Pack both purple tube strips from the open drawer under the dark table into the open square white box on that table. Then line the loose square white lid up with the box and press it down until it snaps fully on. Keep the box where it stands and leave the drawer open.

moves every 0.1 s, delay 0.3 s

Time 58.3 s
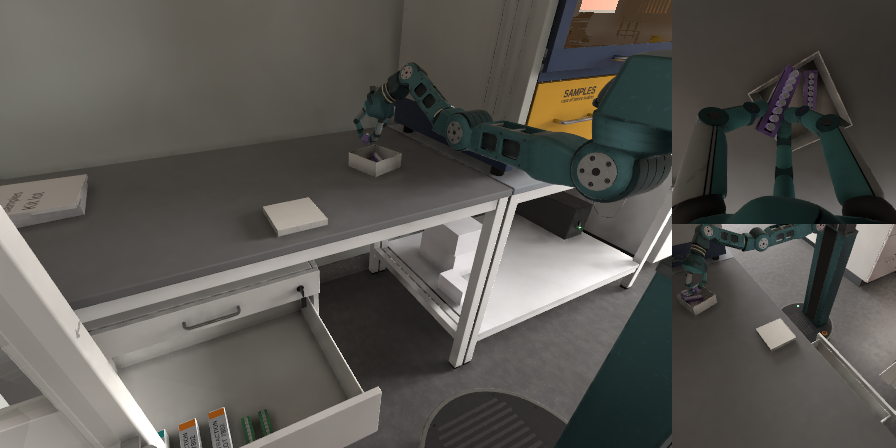C531 R527595548486595529593523472013t500471652i507504652m495503651e578565469

R501525500i495497497m503498498
R500520500t500504499
R500516500
R500514500
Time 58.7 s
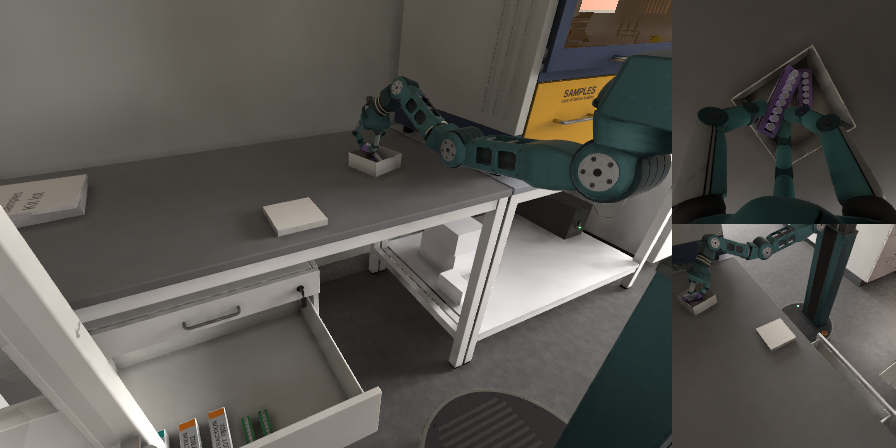C531 R527604548496593537594516469013t500470652i508504652m495503651e575575466

R500513500m503498499
R500512500
R500510500
hold
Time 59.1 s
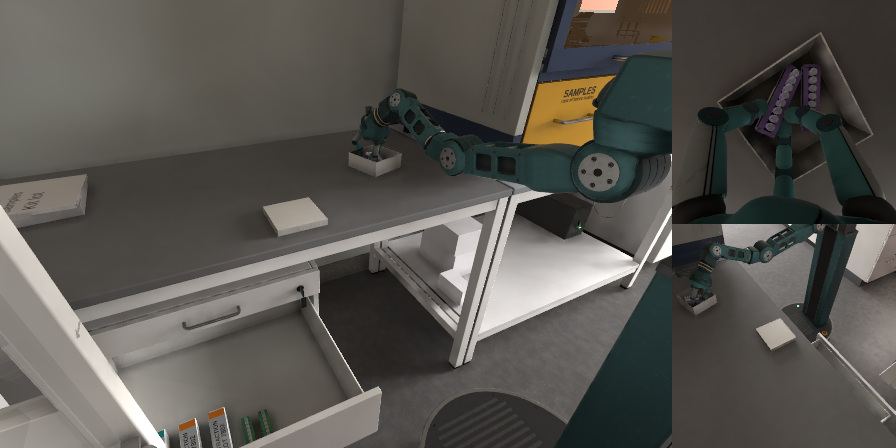C531 R527611548497593537594516469014t500470652i508504652m494503651e575579465

R500502500
hold
hold
Rt500496500i502501500m498501500
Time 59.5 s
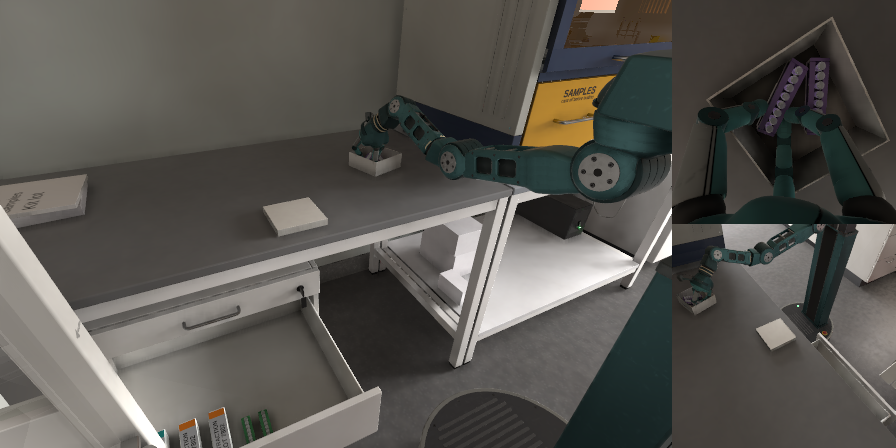C531 R527615548497593537594516469014t500470652i507504652m494504652e576581464

Rt500497500
hold
Rt500497500i502501500m498501500
Rt500499500m498501500
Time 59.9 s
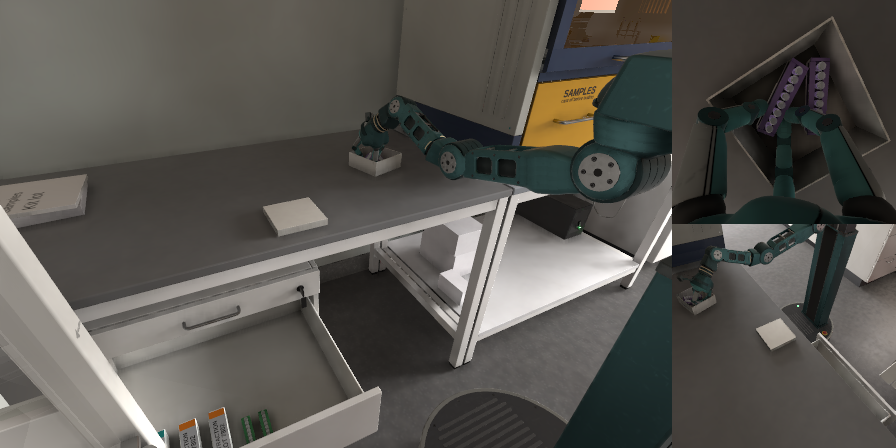C531 R527615548497593537594516469015t500469652i508504652m494504652e576581464

Rt500499500i502501500
Rt500499500i502501500m498501500
Rm498501500
Rt500498500m497501500
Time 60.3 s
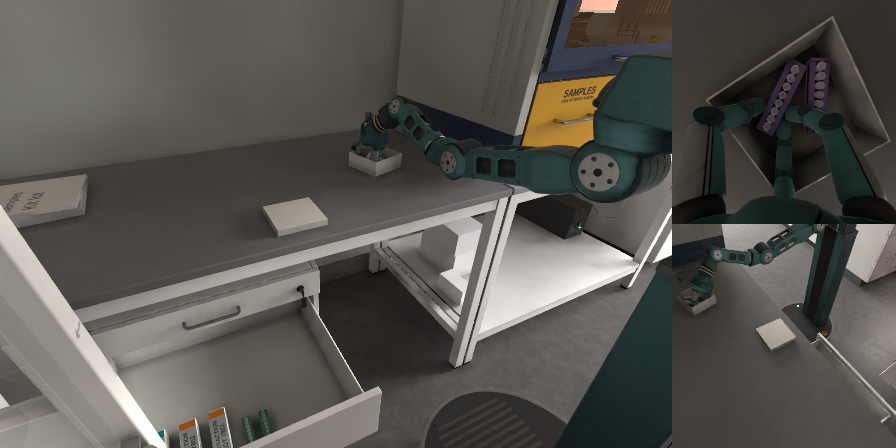C531 R527615548497593537594516469021t500466652i510506652m492505652e576581464

Rm498501501
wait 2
R500491500
R500482500
R500475500
R501473500
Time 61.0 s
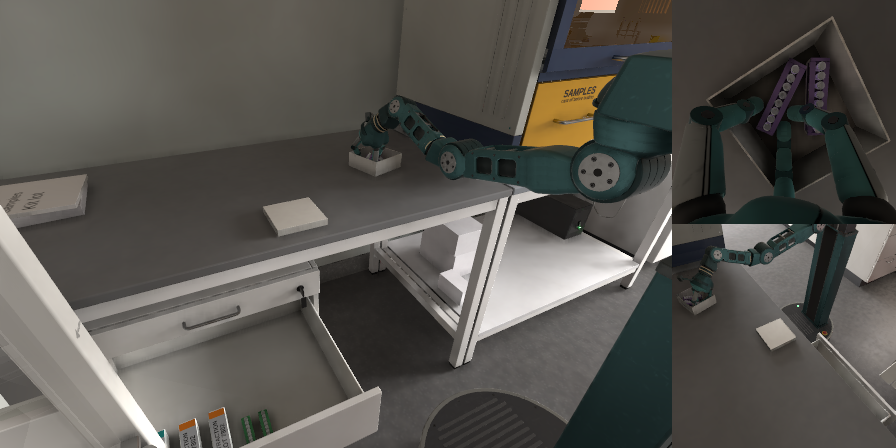C531 R527615548497593537594516469026t500464652i512507652m488507653e576581464

R501474500
R500477500
R500482500
R500487500
